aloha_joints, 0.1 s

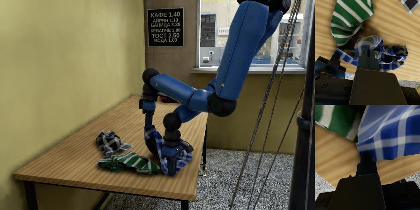R joints -55 34 29 -3 -63 57, 376 183 819, 4 -4 -100, -1 -100 4, 1. L joints -6 8 101 5 -99 34, 512 149 996, 16 -11 -98, 43 -89 17, 3. Torso joints 837. Base. Camera -99 1049 1359, 51 -82 -25, -85 -53 -2
[-0.107, 0.134, 1.770, 0.090, -1.726, 0.589, 0.03, -0.956, 0.593, 0.503, -0.058, -1.107, 0.995, 0.02, 0.837, 0.000, 0.000, 0.000]

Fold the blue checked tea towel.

[-0.108, 0.134, 1.769, 0.090, -1.725, 0.589, 0.00, -0.941, 0.527, 0.648, -0.037, -1.176, 0.960, 0.40, 0.837, 0.000, 0.000, 0.000]
